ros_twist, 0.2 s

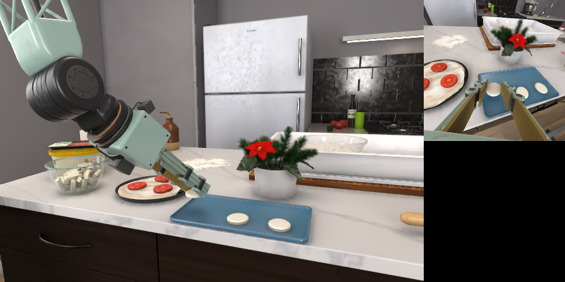R 428 -711 73, 70 -29 -65, -38 -93 0, 43. Base. Camera -153 -986 286, 92 35 -17, 36 -93 -2

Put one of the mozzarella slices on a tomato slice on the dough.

twist: {linear: {x: 0.000, y: 0.000, z: 0.000}, angular: {x: 0.00, y: 0.00, z: 0.00}}
gripper: {position: 0.042}
cmd_vel: {linear: {x: 0.000, y: 0.000}, angular: {z: 0.00}}
